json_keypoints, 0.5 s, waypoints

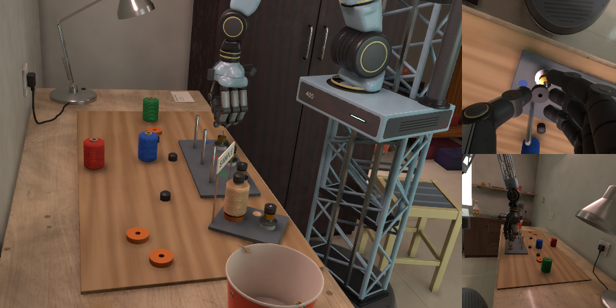R 418 -156 117, 1 -1 -100, -2 100 -1, 24, tips 0 -23 175, 30 19 177, 0 24 178, -30 19 177. Camera 1171 1010 623, -52 -75 -41, -85 52 11
{"arm": {"points": [416.8, -154.8, 237.1, 418.5, -178.1, 117.4, 417.5, -134.5, 116.8], "thumb": [0.0, -22.7, 175.0], "index": [30.3, 18.9, 177.2], "middle": [0.0, 24.2, 178.2], "ring": [-30.3, 18.9, 177.1]}}

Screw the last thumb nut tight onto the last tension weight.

{"arm": {"points": [420.0, -144.0, 229.2, 421.1, -158.1, 109.2, 419.6, -129.9, 109.2], "thumb": [0.0, -18.7, 173.9], "index": [30.3, 18.5, 177.3], "middle": [0.0, 18.5, 176.4], "ring": [-30.3, 19.5, 177.2]}}
